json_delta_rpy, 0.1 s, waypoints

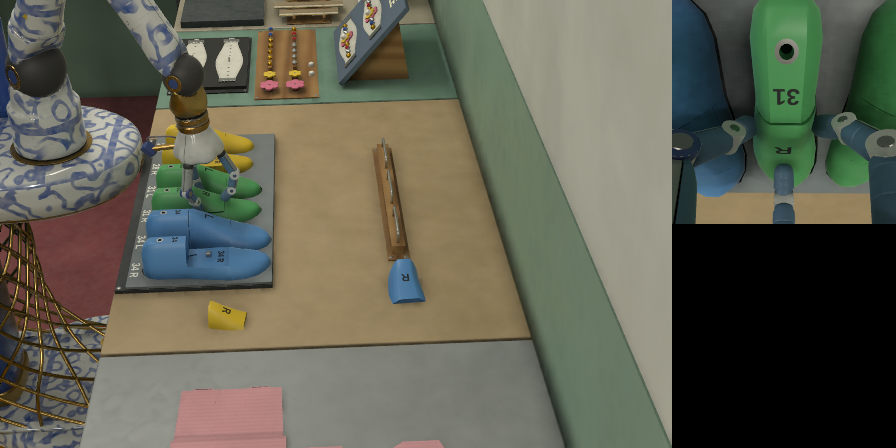R 379 -171 54, 9 0 -100, 49 87 4, 48, tips 0 -33 146, 30 17 146, -26 15 146. Base. Camera 566 -1792 1078, 3 83 -56, 100 -4 -2

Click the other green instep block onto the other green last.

{"arm": {"position": {"x": 0.0, "y": 0.0, "z": -4.2}, "rotation": {"roll": 0.1, "pitch": 0.6, "yaw": 0.0}, "grip": 0.23, "thumb": {"thumb_x": 0.0, "thumb_y": 7.5, "thumb_z": -2.1}, "index": {"index_x": -8.5, "index_y": -6.7, "index_z": -2.6}, "middle": {"middle_x": 6.3, "middle_y": -4.6, "middle_z": -2.7}}, "base": {"forward": 0.0, "left": 0.3, "turn_left": 0.0}}
